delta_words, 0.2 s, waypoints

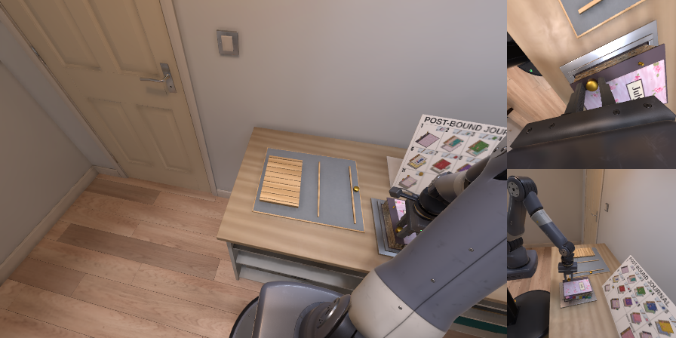R 471 648 288, 0 100 0, 35 0 94, 28. Base. Camera 731, 0 77 64, 100 0 0

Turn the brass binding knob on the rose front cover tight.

R right 0 close 28 B500500500
